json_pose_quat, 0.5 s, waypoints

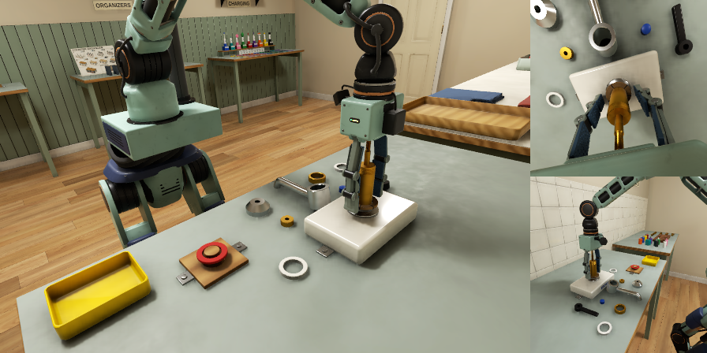R 590 154 77, 0 0 -100, 0 100 0, 68. Base. Camera 862 -307 374, -70 57 -44, 65 75 -6
{"arm": {"position": [0.590, 0.154, 0.077], "rotation": [0.001, 0.002, 1.000, 0.001], "gripper": 0.068}, "base": [0.000, 0.000, 0.000]}

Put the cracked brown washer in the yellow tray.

{"arm": {"position": [0.590, 0.154, 0.078], "rotation": [0.006, 0.002, 1.000, 0.002], "gripper": 0.047}}
